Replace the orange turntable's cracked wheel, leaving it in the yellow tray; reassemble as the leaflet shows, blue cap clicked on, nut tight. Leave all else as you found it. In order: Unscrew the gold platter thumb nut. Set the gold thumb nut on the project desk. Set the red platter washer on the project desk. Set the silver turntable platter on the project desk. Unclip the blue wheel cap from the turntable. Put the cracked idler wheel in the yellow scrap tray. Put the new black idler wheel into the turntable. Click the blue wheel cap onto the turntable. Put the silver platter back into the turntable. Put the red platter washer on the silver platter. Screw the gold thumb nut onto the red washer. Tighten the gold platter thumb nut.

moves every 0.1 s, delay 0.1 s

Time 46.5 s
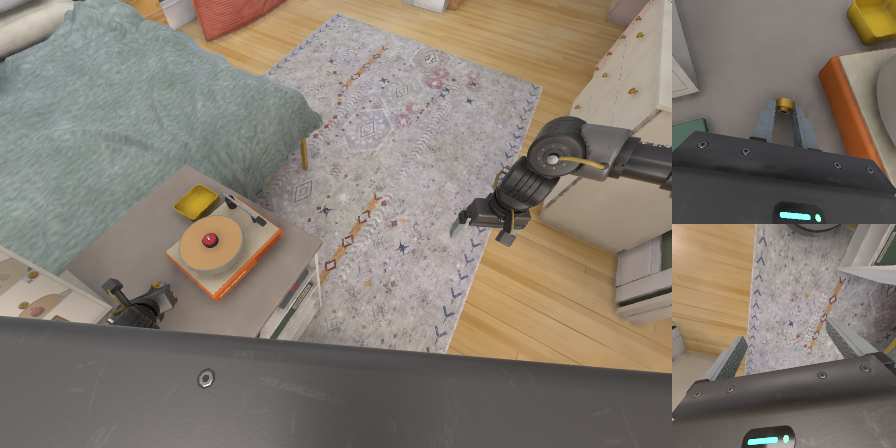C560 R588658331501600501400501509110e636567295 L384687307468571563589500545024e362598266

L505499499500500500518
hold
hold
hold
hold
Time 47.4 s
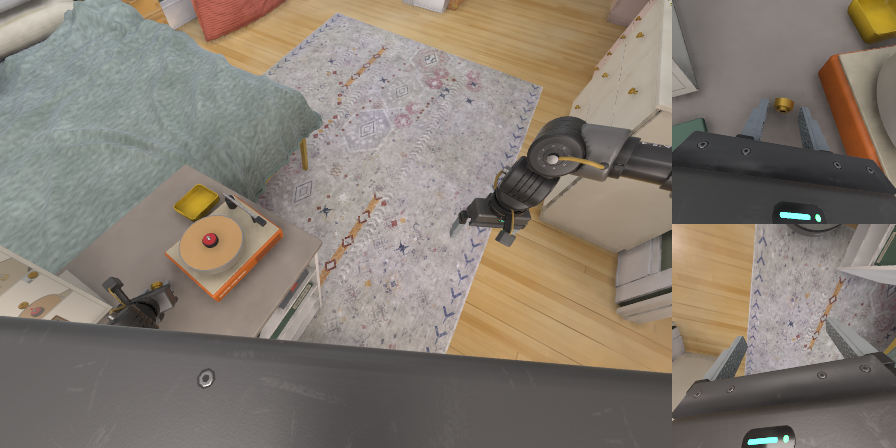C560 R588658331501600501400501509110e636567295 L385687308470574561590500544042e361596267

L501496499487500493500
L500497498486500493500
L501498498485500492500
L501498499483500492500
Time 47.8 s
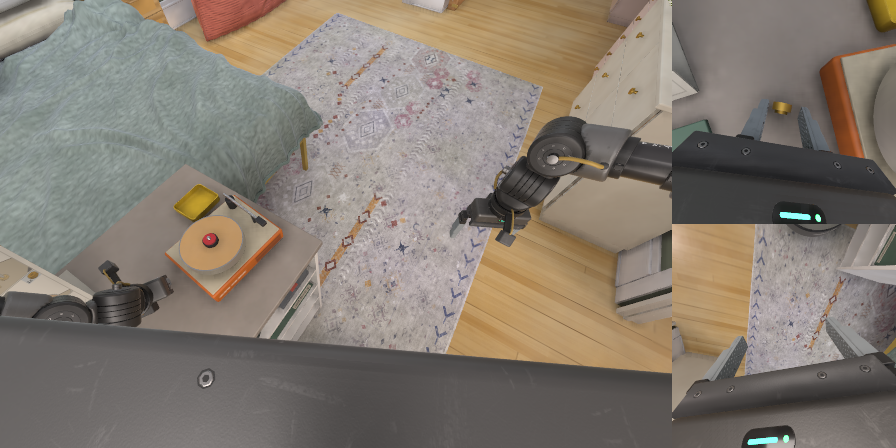C560 R588658331501600501400501509110e636567295 L384686308478586546590500544042e354580267

L501499499482499491500
L500499500481499491500
L500499500481499491500
L501499500481499491500
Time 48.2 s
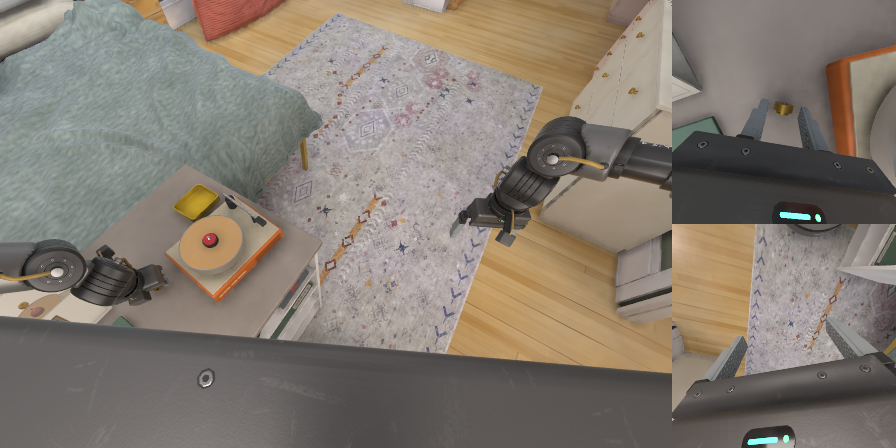C560 R588658331501600501400501509110e636567295 L384685308489597524590499544042e353572271

L502500499481500491500
L503500500482500492500
L503501500482500492500
L503501501482499491500
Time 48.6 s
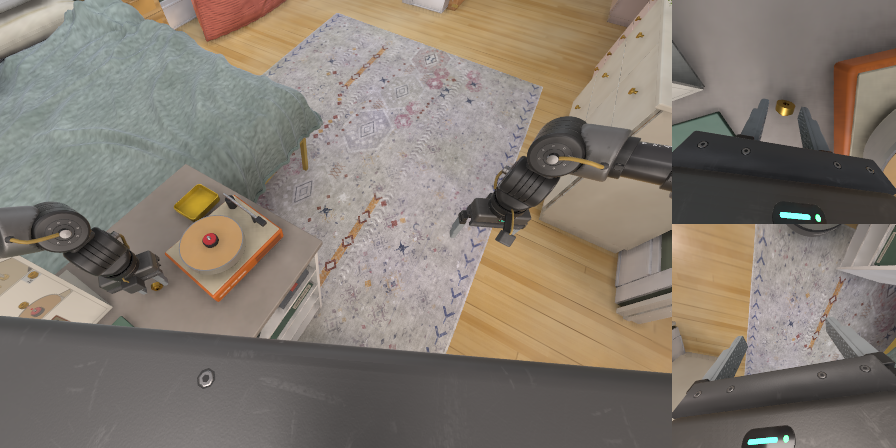C560 R588658331501600501400501509110e636567295 L384685308501600498589500545042e355571277

L502501500482499491500
L502501500483500492500
L503502499483500492500
L503502499482500491500
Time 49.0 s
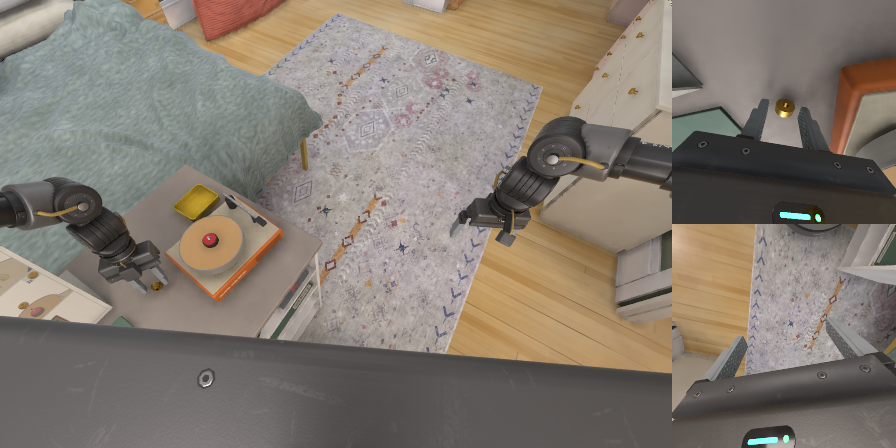C560 R588658331501600501400501509110e636567295 L384685308514595473589500545042e360574285

L503502498482500491500
L504502497482500491500e540523539
L504502497487500494500
L504500500
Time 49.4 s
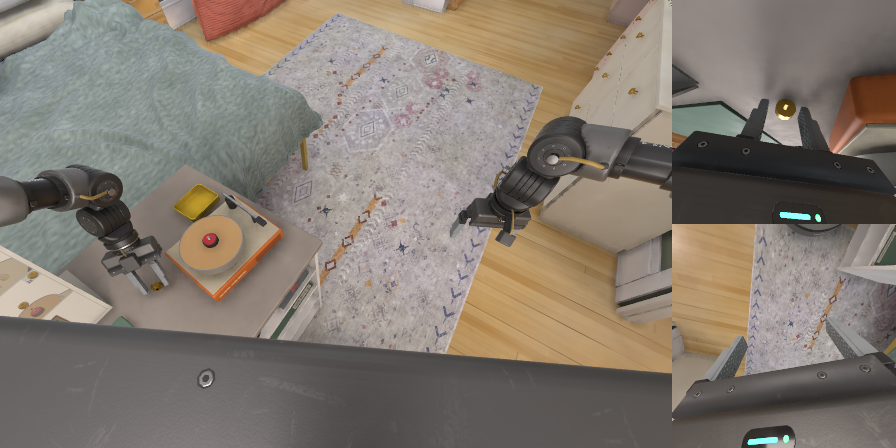C560 R588658331501600501400501509110e636567295 L384687307526583450589500545042e371580298

L503500497
hold
L503501496499500500500
hold
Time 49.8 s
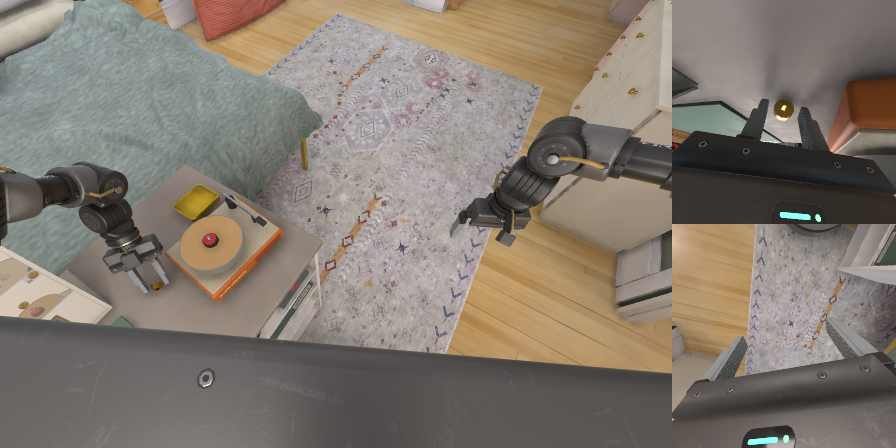C560 R588658331501600501400501509110e636567295 L384687308526582449589500545042e375582302

L503500497
hold
hold
hold
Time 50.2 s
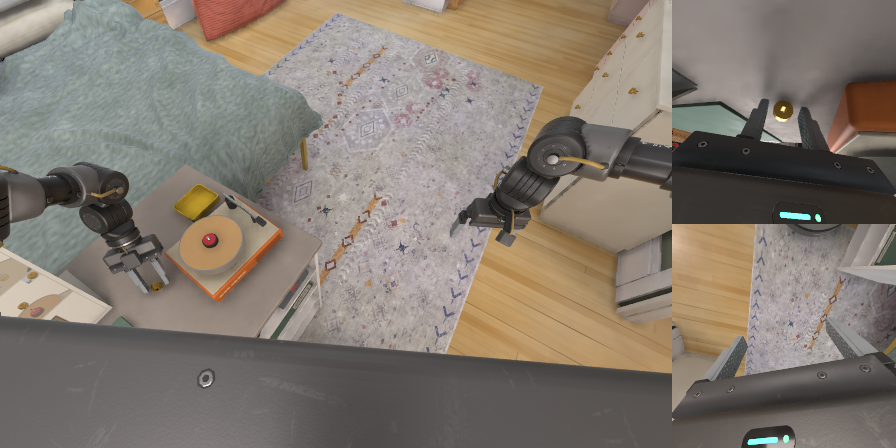C560 R588658331501600501400501509110e636567294 L384687308526581448589500545042e375582302

hold
L502499496
hold
hold
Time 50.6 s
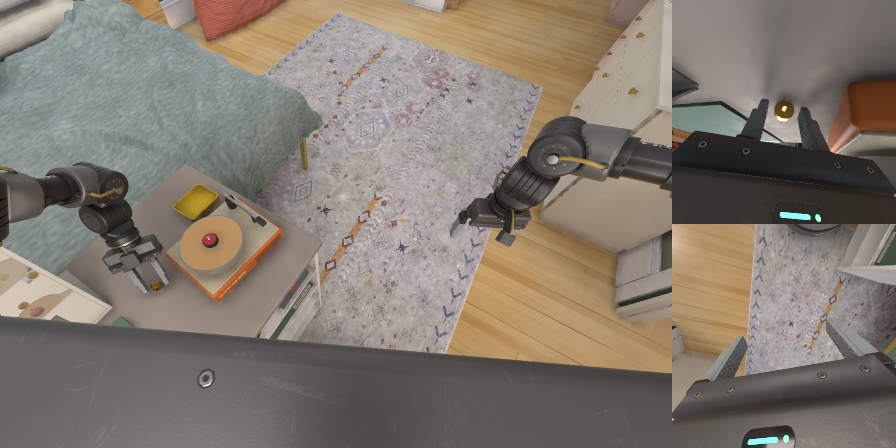C560 R588658331501600501400501509110e636567294 L383687308526581448589500545042e375582302

L503500497
hold
L502501498
hold
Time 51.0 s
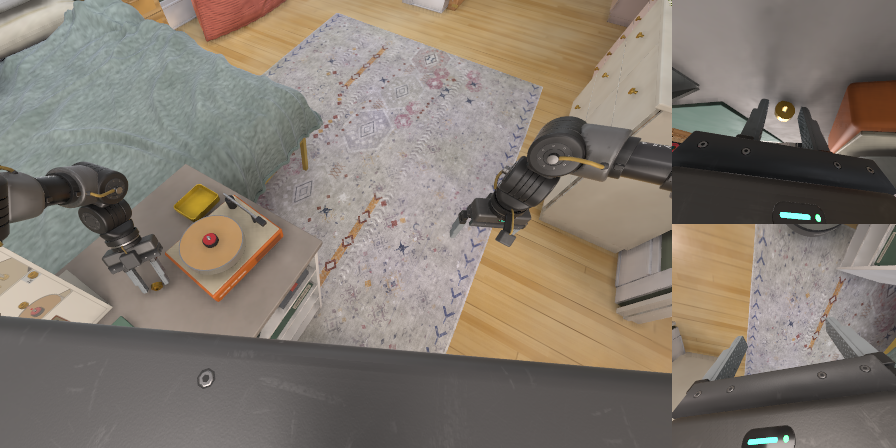C560 R588658331501600501400501509110e636567295 L383687308526582448589500545042e375582302

L503500497500500500460
L503499496500500500460
L503499496499500500460
hold
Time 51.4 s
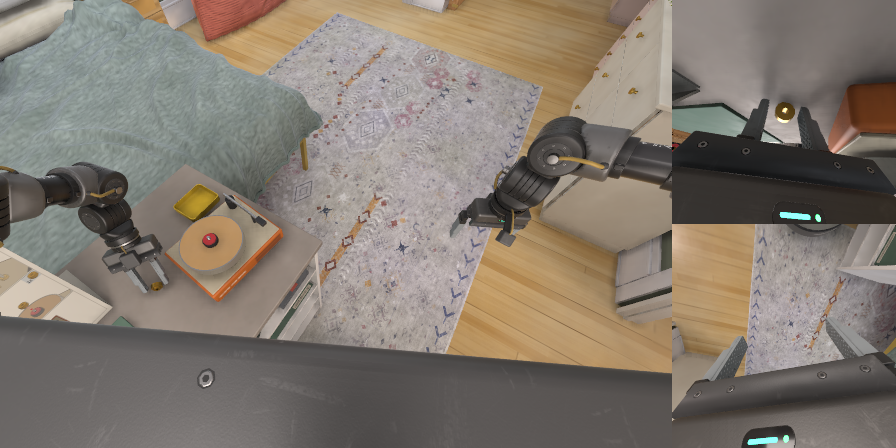C560 R588658331501600501400501509110e636567295 L383687308526582448589500545034e376582302

L504500497500500500473
hold
L503499496
L503498496
